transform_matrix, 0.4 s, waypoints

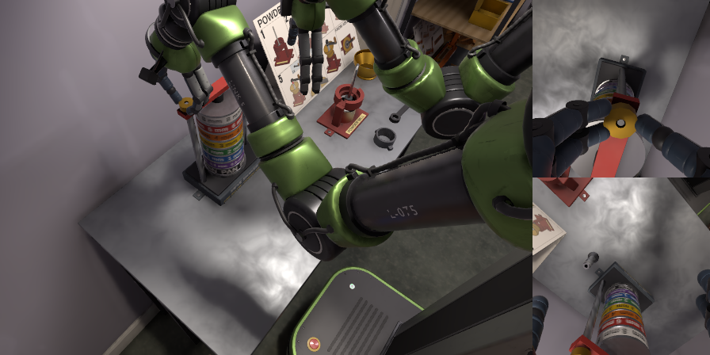R 472 -69 345, 0 0 -100, -77 64 0, 126, tips 0 -75 146, 12 74 147, -12 74 146. L 593 131 310, -1 0 -100, 99 17 -1, 20, tips 0 20 143, 12 -17 146, -12 -16 145. Base. Camera 170 432 785, 34 -45 -82, -78 -62 2
right matrix: -0.644 -0.765 -0.001 0.472 -0.765 0.644 -0.002 -0.069 0.002 0.000 -1.000 0.345; gripper: 0.126; thumb: 0.000 -0.075 0.146; index: 0.012 0.074 0.147; middle: -0.012 0.074 0.146
left matrix: -0.169 0.986 -0.009 0.593 0.986 0.169 -0.001 0.131 0.000 -0.009 -1.000 0.310; gripper: 0.020; thumb: 0.000 0.020 0.143; index: 0.012 -0.017 0.146; middle: -0.012 -0.016 0.145
base: 0.000 0.000 0.000

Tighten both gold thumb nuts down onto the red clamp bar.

right matrix: -0.645 -0.764 -0.002 0.472 -0.764 0.645 -0.001 -0.070 0.002 0.000 -1.000 0.345; thumb: 0.000 -0.075 0.145
left matrix: -0.356 0.934 -0.001 0.593 0.934 0.356 -0.003 0.132 -0.003 -0.002 -1.000 0.310; gripper: 0.025; thumb: 0.000 0.023 0.143; index: 0.012 -0.018 0.145; middle: -0.012 -0.020 0.145
